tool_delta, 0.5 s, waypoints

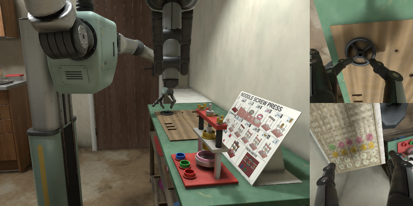R 25 29 349, 0 100 0, 7 0 100, 126, tips 0 -75 145, 23 74 147, 0 74 147, -23 74 147. L 88 403 1654, 0 100 0, 100 0 -1, 40, tips 0 30 145, 23 -101 131, 0 -28 147, -23 -103 129. Base. Camera 469, 0 22 98, 100 1 0

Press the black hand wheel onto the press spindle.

R500500500500500500500 L502497527500500500499t500499500i500497497m500500500r500500500 B500500500
